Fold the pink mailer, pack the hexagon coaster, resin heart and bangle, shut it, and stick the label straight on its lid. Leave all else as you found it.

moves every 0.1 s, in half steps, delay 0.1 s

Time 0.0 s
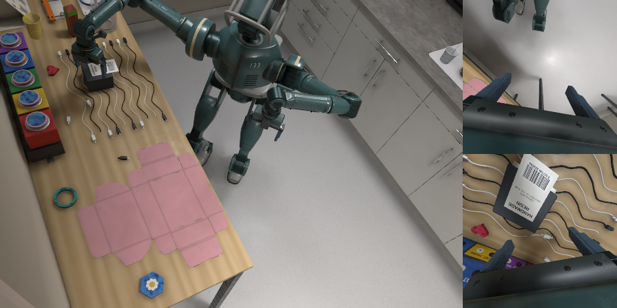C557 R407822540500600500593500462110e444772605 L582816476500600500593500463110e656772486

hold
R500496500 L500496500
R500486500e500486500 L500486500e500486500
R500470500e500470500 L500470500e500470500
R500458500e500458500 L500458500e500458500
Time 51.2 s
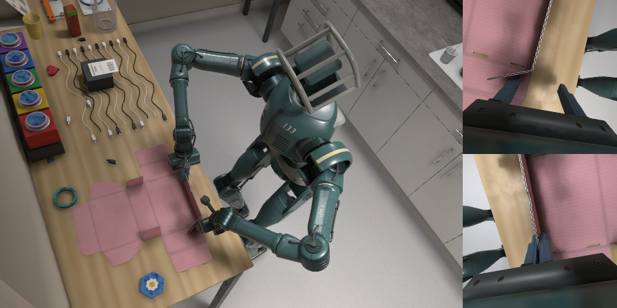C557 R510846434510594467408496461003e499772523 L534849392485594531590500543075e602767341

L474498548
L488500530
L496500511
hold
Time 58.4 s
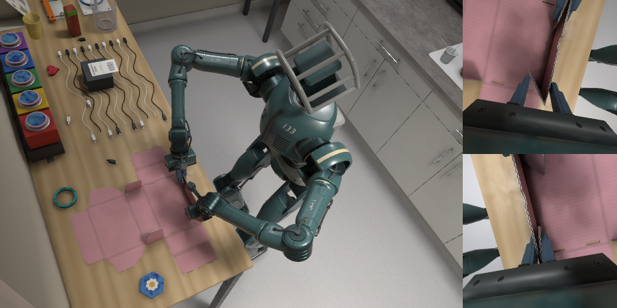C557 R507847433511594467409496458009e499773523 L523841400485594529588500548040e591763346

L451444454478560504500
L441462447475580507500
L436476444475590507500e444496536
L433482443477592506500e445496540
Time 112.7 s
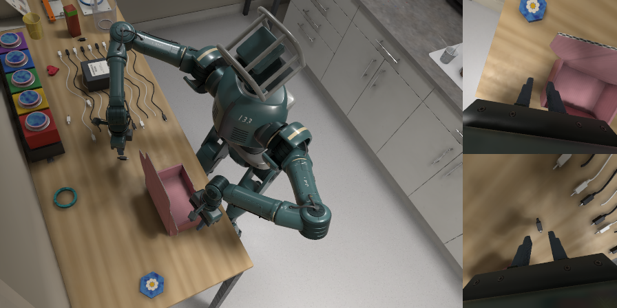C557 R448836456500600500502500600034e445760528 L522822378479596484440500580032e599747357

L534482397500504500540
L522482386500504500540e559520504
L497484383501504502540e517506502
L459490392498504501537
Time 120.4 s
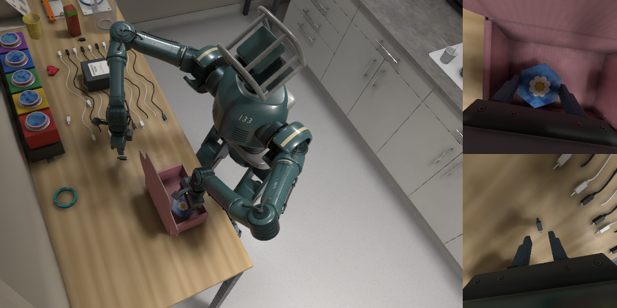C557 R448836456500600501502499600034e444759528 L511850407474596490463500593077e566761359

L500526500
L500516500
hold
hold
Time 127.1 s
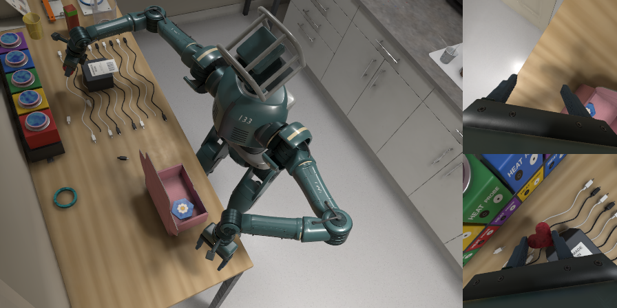C557 R387823537466594507509496599046e469775574 L534822350483597481426500567088e618757357

R609496409501476479500e496498495
R609498409501474479500
R611498408502474480500
R611498408502474480500
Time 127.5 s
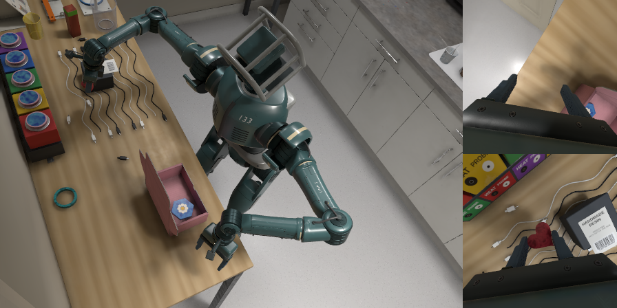C557 R410822517477597503491495599046e469775574 L534822350483597481426500567088e618757357

R610498411501474479500
R610496411501474479500
R608498408499476483500
R607502406499476486500e454464435
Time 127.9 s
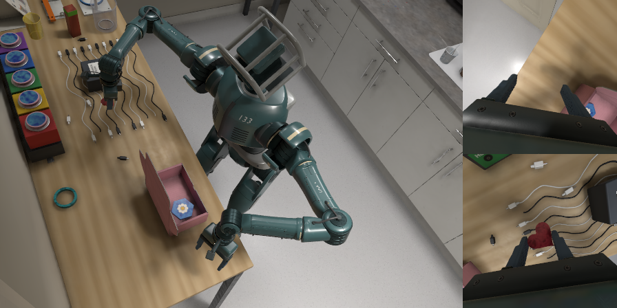C557 R433821497490599501472496596046e463771568 L534822350483597481426500567088e618757357

R603506404497476492500e453458427
R599508402493476501500
R596514399492476506500
R594516396490476510500
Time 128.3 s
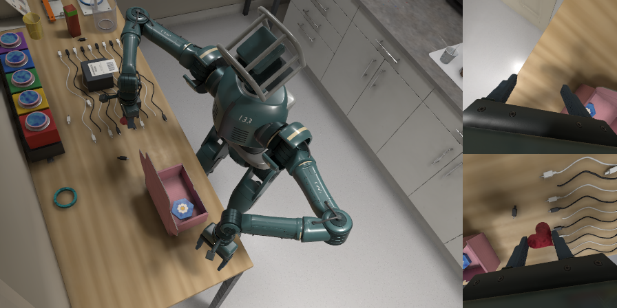C557 R454821476493600497455500589046e453763553 L534822350483597481426500567088e618757357

R592516397489476511500
R592516397487476510500e481470352
R594516396487476510500e493472345
R594516396489478511500e508484339
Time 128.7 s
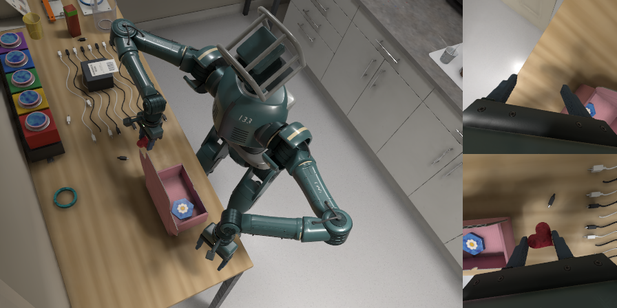C557 R473824453485598488440501580046e445756524 L534822350483597481426500567088e618757357

R594516396489478511500e527494337
R589520400490478510500e541504348
R571544422493482508500e537520382
R549572449494488505500e529544414
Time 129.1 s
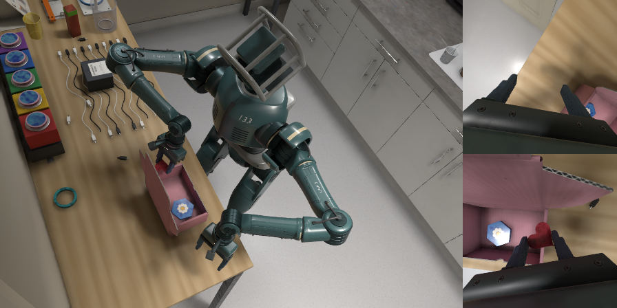C557 R492827431478595478428500569046e449753491 L534822350483597481426500567088e618757357

R526586475e516554446
R512590493e508556468
R504574502
R501552502
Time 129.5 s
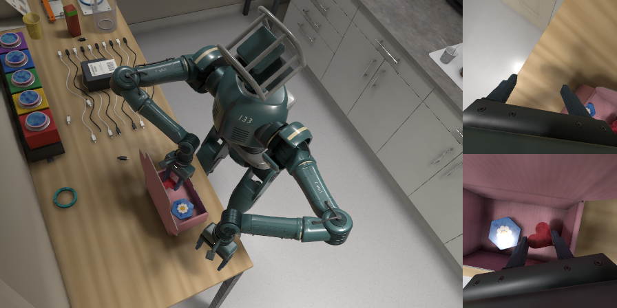C557 R498844424477594474424499565046e453764477 L534822350483597481426500567088e618757357

R500538500
R502530499
R503518500
R501510502502498499500
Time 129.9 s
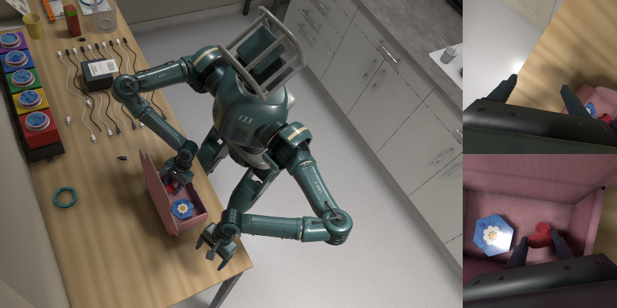C557 R498852424477594474424499565047e453770476 L534822350483597481426500567088e618757357

hold
hold
R501506502502500499511
hold
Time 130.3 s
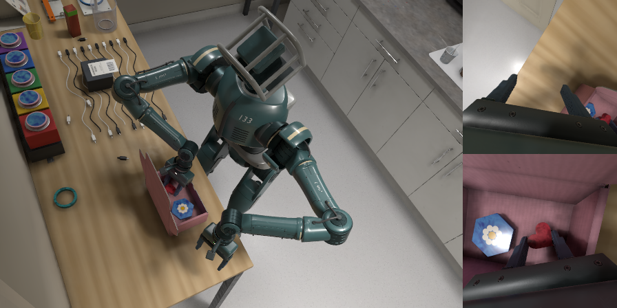C557 R498853424477594473424499565046e453770476 L534822350483597481426500567088e618757357

hold
hold
R500498500
R500466500
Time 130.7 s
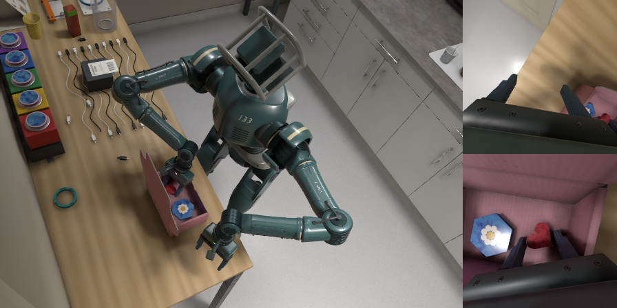C557 R498853424477594474424499565057e453770476 L534822350483597481426500567088e618757357

R500426500e497446512
R500390503502500499500e496426524
R497374512503500498500e495416539
R491378543509500493500e486424567
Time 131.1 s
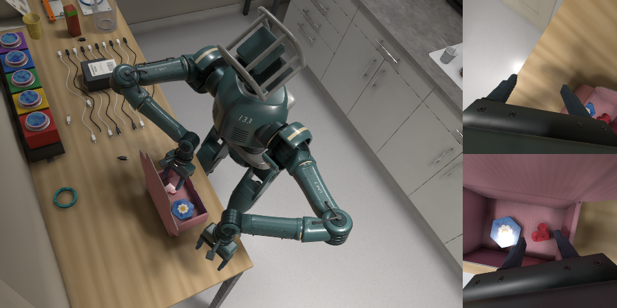C557 R498835425478594474424500565057e453761479 L534822350483597481426500567088e618757357

R484390574519500488500
R480398592520500484500
R478404596522500483500
R470406592522500483500
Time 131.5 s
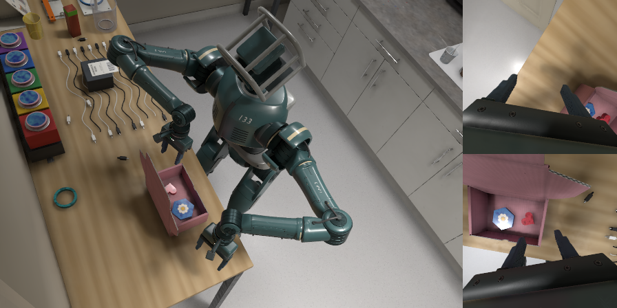C557 R495812440487598485424500565057e449747497 L534822350483597481426500567088e618757357

R456410580519500485500
R424430536506500495500
R393456487495500507500
R378480451485500514500e496514531
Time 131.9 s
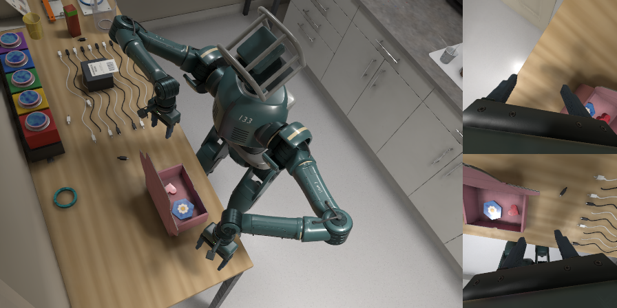C557 R482794453494599492424500565057e447745520 L534822350482597481426500567088e618757357

R374496434480500516500e495516514
R376508429480500516500e493522501
R377524431482500516500e491526492
R384546433487500513500e490532480
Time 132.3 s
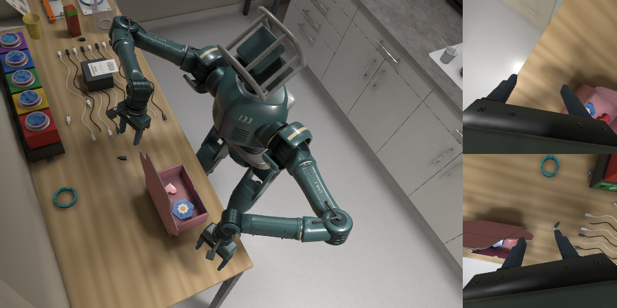C557 R455794440483596479424500565057e446749524 L534822350483597481426500567088e618757357

R393568439491500507500e489536473
R403584444
R406594449
R411598451
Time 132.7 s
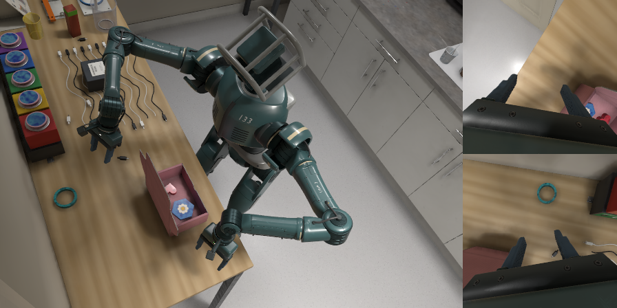C557 R433808428478594475424500564057e444757518 L534822350483597481426500567088e618757357

R413598451
R419592455498500501500
R427584458
R441568467
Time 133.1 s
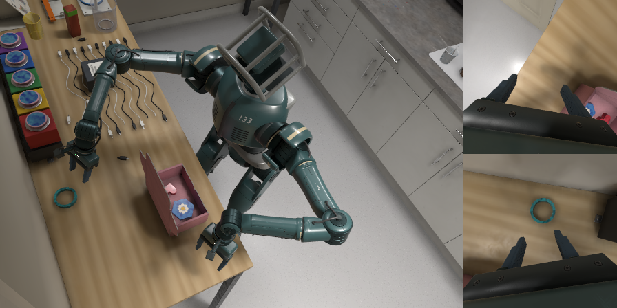C557 R414828419478594475424500564057e443767507 L534822350483597481426500567088e618757357

R459550476
R477528487
hold
R499502498
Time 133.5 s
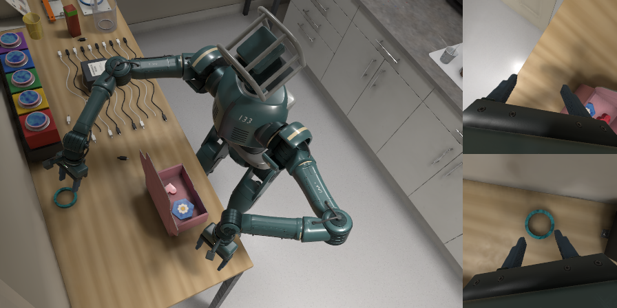C557 R406836415478594474424499564057e444773499 L534822350483597481426500567088e618757357

hold
R499502498500500500540
R495512494498506501540
R491522489495514504537
R489530486495518504500
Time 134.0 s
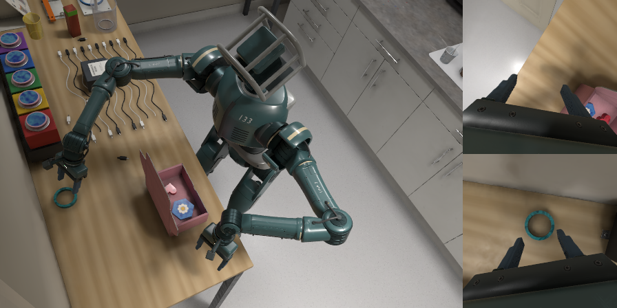C557 R406837414477594474425499566071e444774498 L534822350483597481426500567088e618757357

R487530487495520504500
R489530489495518504500
R489528489495514504500
R493526491497508502500
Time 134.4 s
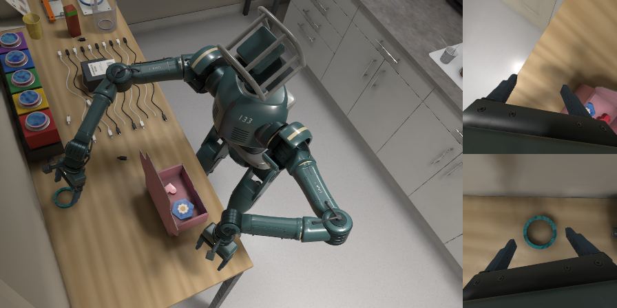C557 R403844411471592474434500575099e446777494 L534822350483597481426500567088e618757357

R494524492498506501500
R495524497
R496524498
R498524497
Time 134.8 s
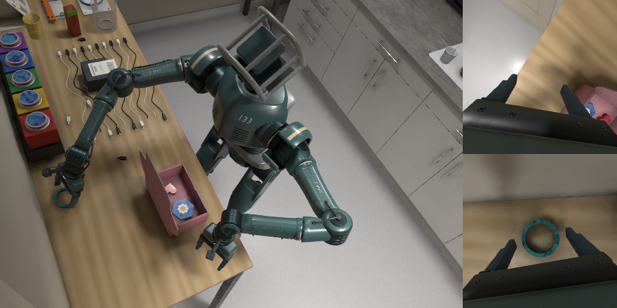C557 R402849410468591475438500579099e447780491 L534822350483597481426500567088e618757357

R496520495
R498512497
hold
hold
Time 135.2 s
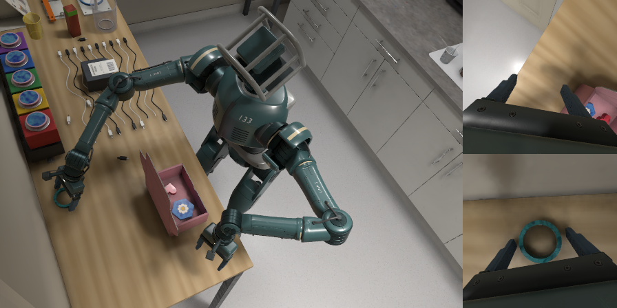C557 R401853409468591475438500579099e448783489 L534822350483597481426500567088e618757357

R500502500500500500460
R500502500500500500460
R500502500500500500460
R500502500500500500460
R500502500500500500460
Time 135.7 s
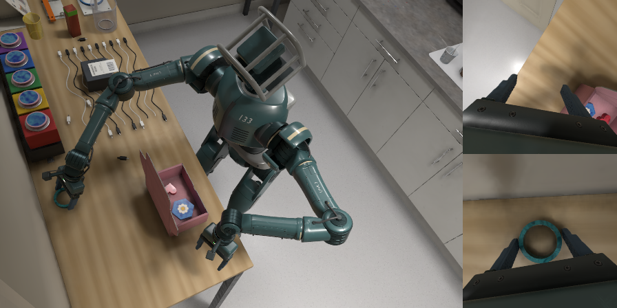C557 R401853409468591475438500579081e448783489 L534822350483597481426500567088e618757357

R498502501500500500490
R498502501500500500490
R498502501500500500490
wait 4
R504470505
R510436510e487454525
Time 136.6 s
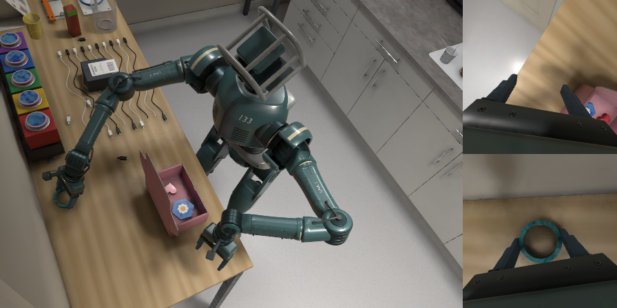C557 R401853409468591475438500579078e448783489 L534822350483597481426500567088e618757357

R510410510
R513402510
R526392517500498500500
R546388530
